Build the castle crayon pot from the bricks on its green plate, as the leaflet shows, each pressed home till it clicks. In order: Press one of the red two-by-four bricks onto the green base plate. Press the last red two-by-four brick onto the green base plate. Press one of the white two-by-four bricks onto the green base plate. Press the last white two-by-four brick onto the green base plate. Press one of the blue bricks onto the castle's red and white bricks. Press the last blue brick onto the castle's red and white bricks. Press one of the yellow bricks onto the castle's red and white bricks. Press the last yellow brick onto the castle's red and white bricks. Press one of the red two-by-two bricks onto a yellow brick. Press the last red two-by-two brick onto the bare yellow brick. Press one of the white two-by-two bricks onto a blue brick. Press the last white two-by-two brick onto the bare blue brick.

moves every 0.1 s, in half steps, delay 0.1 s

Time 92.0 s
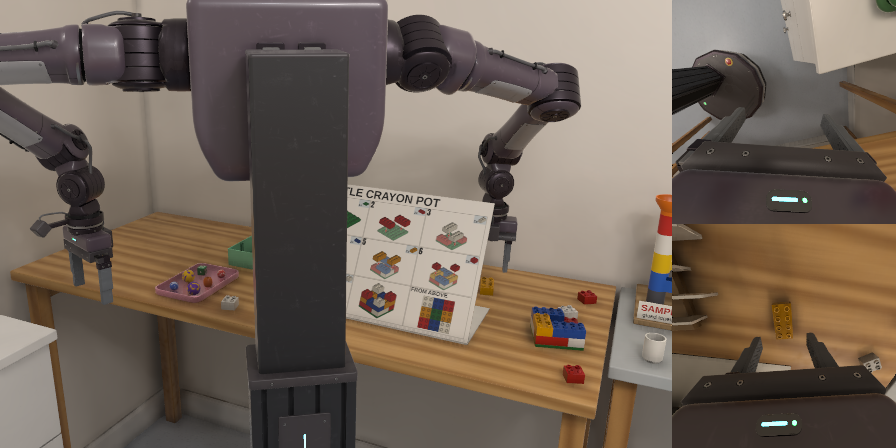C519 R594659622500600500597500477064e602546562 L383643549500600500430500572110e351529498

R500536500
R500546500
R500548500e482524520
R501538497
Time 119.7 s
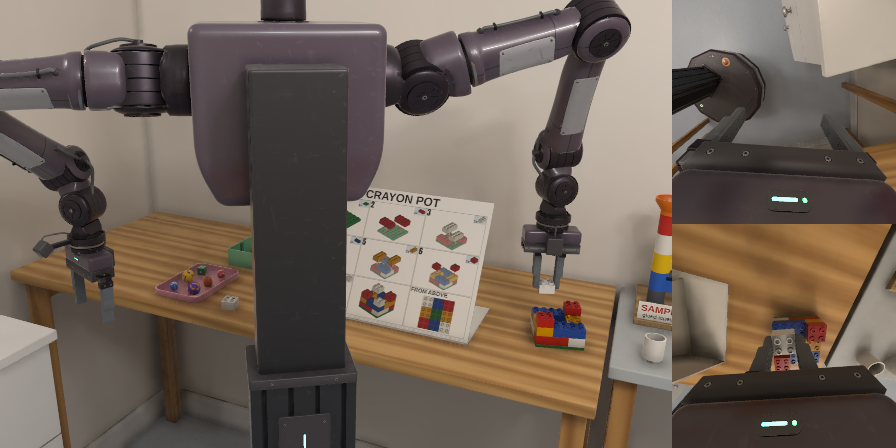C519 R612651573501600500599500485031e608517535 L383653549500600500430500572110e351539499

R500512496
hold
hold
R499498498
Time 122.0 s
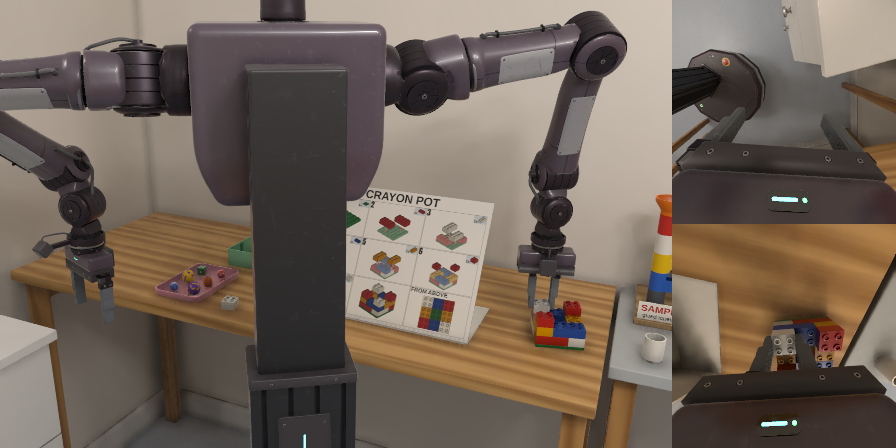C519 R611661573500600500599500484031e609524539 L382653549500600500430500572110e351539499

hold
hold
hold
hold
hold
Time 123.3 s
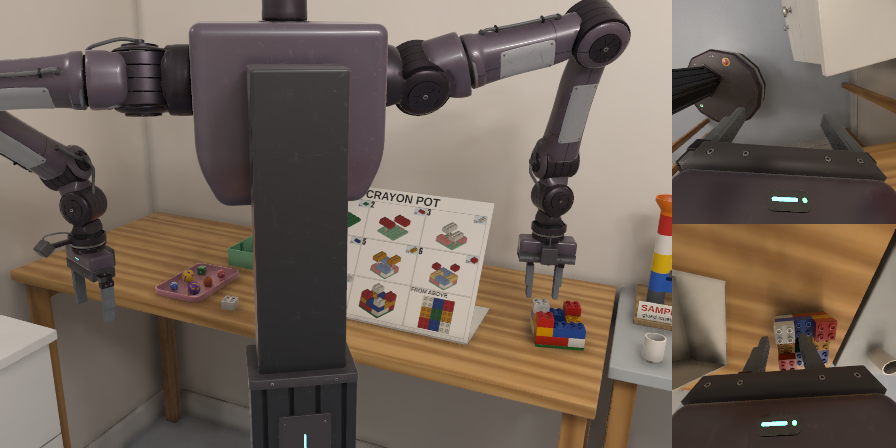C519 R608649568500600500599500484049e607513532 L383653549500600500430500572110e351538499

R443490415
R438500411
R436502415
R425504428
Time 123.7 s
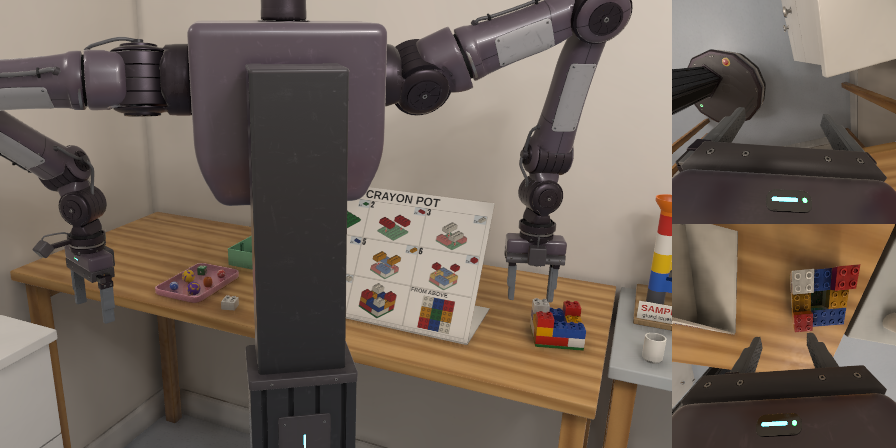C519 R594648549500600500599499484065e604507529 L383653549500600500430500572110e351538499

R413504440e502506499
R405504461e509522504
R398506484e517538518
R396506505e521556527
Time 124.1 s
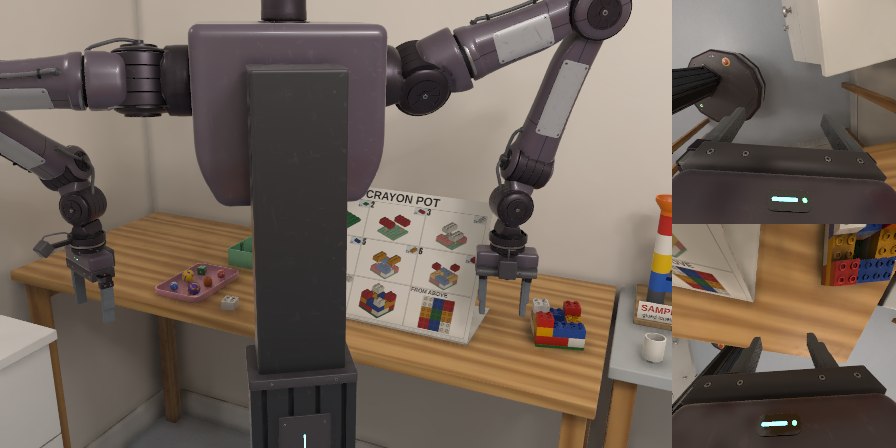C519 R573649540500600500599499484065e606511531 L383653549500600500430500572110e351539499

R397508521e522572533
R401508533
R402508539
R404506542
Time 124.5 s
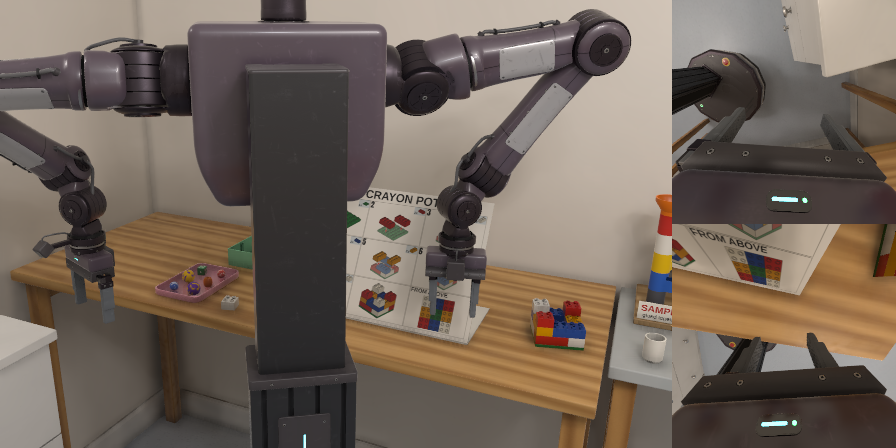C519 R550651547500600500599500484065e610531541 L383653549500600500430500572110e351539499

R405506544
R405508544500502500500
R405508544
R405506544e410608611
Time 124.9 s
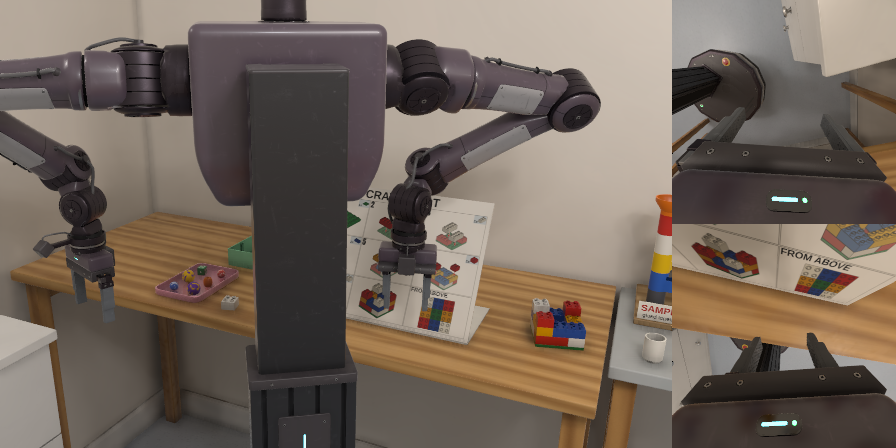C519 R531653556500600500599500484065e601559563 L383653549500600500430500572110e351539499

R404506542e393582610
R405506540e387548608
R403506541e381518605
R404506542e381494593
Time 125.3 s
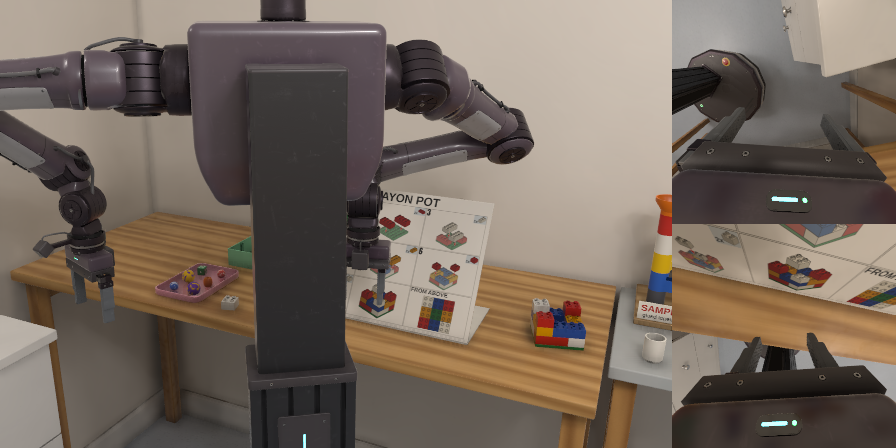C519 R507654568500600500599500483065e576571587 L382653549500600500430500572110e351539498

R404506542e381476582
R406506541e384466568
R406506541e385460554
R406506541e396466536
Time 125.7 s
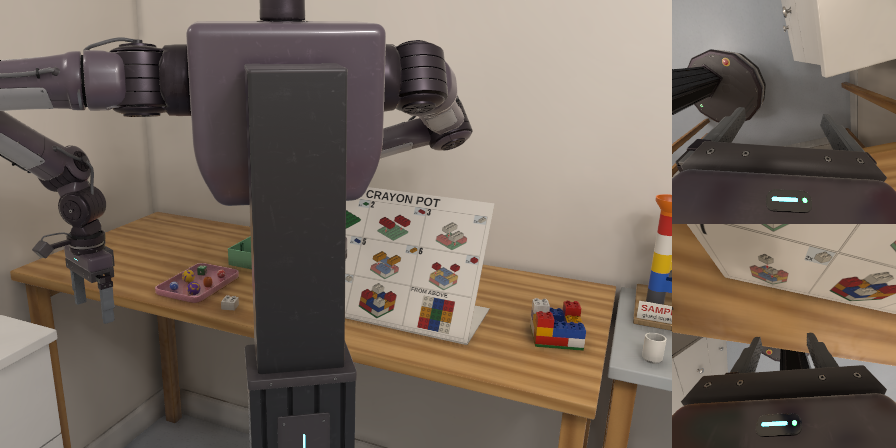C519 R488656576501600500599499483065e550564602 L382653549500600500430500572110e351539498

R405506544e405486516
R405506544501502502500
R407504543
R407504543
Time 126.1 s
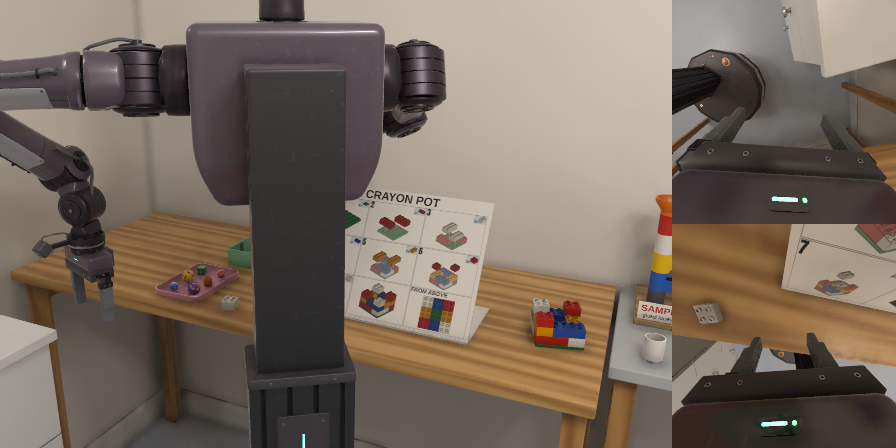C519 R466658587501600500598499482065e530562604 L382653549500600500430500572110e351538498

R407504543
R417504537
R433504532
R455502522
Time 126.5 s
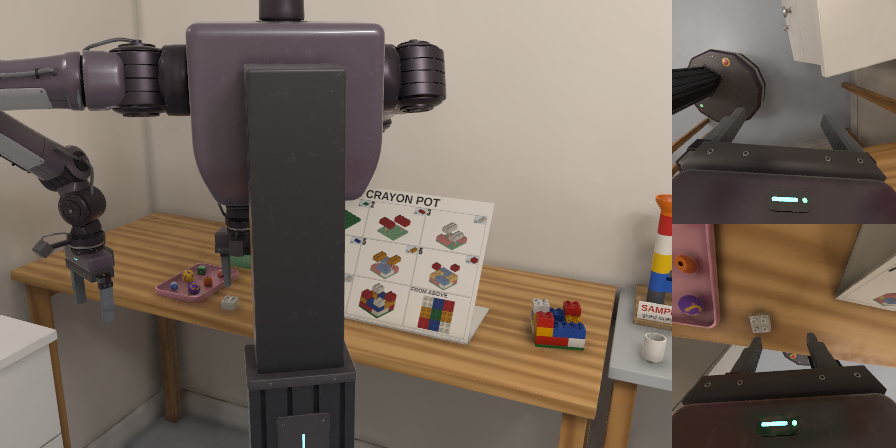C519 R446659596501600500598499483065e513563601 L382653549500600500430500572110e351538498

R473500513
R490498506
hold
hold
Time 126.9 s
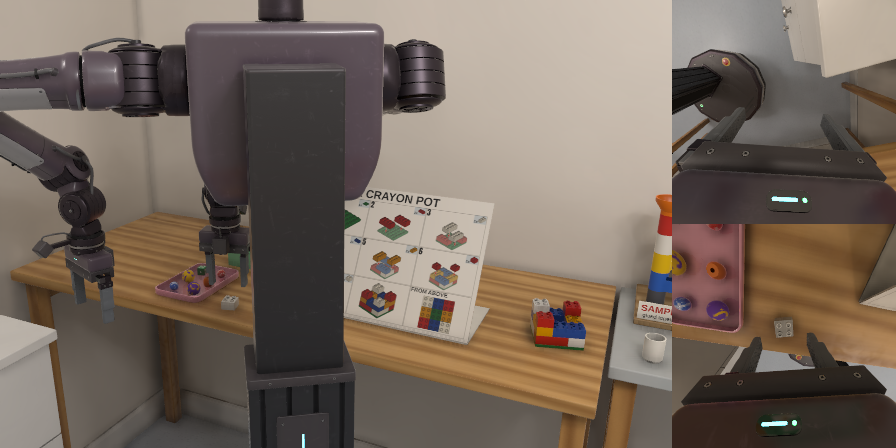C519 R441659599500600500598500483065e509562600 L382653549500600500430500572110e351539498

hold
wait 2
R506500499
hold
hold
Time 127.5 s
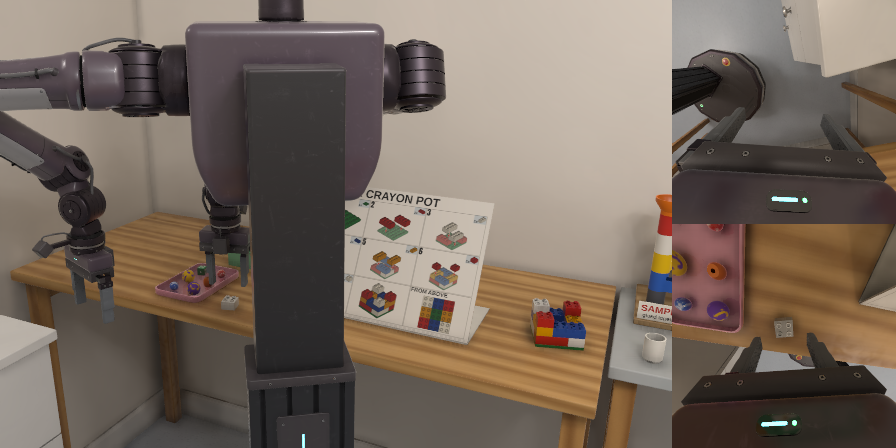C519 R441659599500600500598500482065e510562600 L382653549500600500430500572110e351539498

hold
R502516499500500500482
R500534500
R500544500
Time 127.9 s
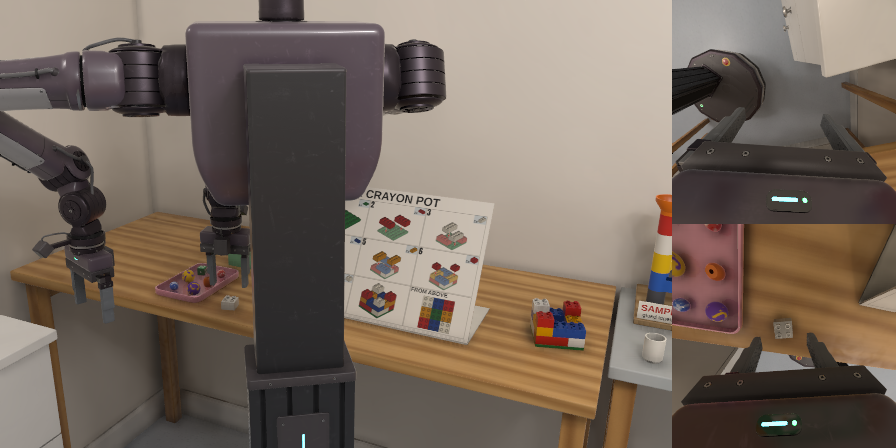C519 R441662599500600500598500482065e509564598 L382653549500600500430500572110e351539498

R501544502
R502534499
R503522498500500500474
R503512498
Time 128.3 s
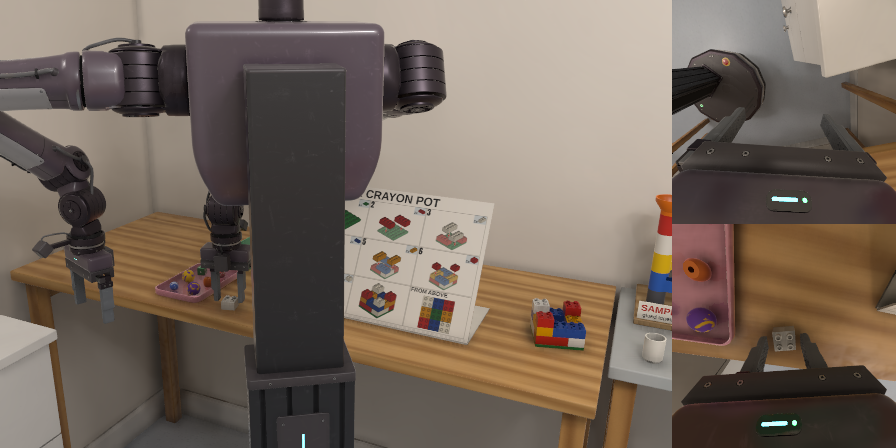C519 R441671599500600500598499482040e507568596 L382653549500600500430500572110e351538498

hold
R502502499
hold
hold
R502478499
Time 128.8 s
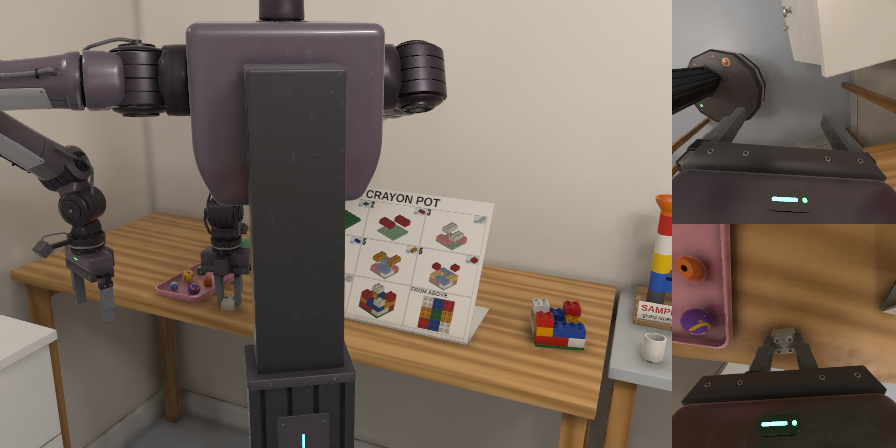C519 R441672599501600500598499483031e506568596 L382653549500600500430500572110e351539498

R507454496
R527440487
R551438472e550470531
R574458461
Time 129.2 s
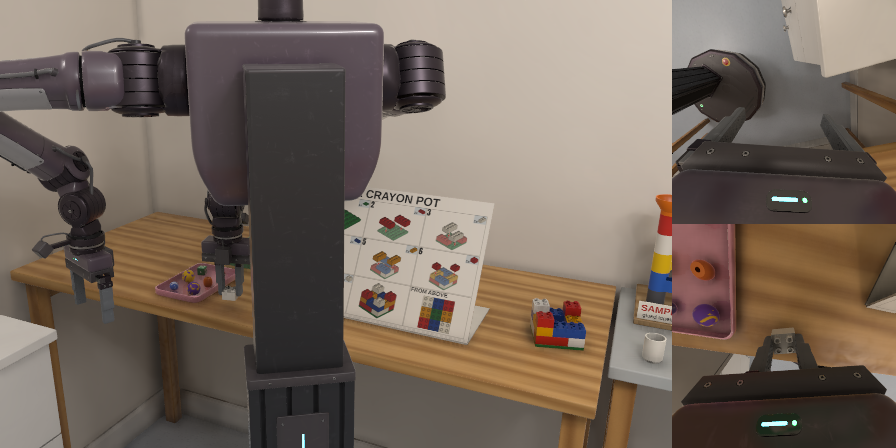C519 R444662597500600500598500482031e515563601 L382653549500600500430500572110e351538498

R594484454
R601494450
R601494450
R599494451
